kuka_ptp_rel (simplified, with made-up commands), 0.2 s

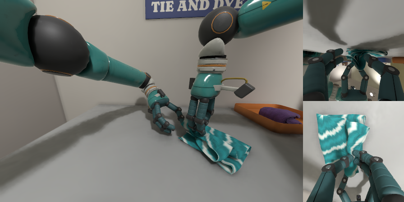R joints 109 55 -91 109 -87 72 123, 456 -100 54, 0 1 -100, -69 72 0, 0, tips 0 -8 146, 12 5 147, -12 5 148. L joints 95 17 -76 24 -42 97 -24, 505 -42 31, -61 -57 -56, 69 -73 -1, 50, tips 0 34 145, 12 -33 146, -12 -33 146. Torso joints 427. Base. Head 6 17. Camera 195 10 207, 95 10 -29, 10 -99 0

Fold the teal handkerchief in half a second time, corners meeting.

R: PTP_REL {A1 -1.59, A2 1.23, A3 1.35, A4 -1.72, A5 3.32, A6 -1.02, A7 -4.06}
L: GRIP(50.1)
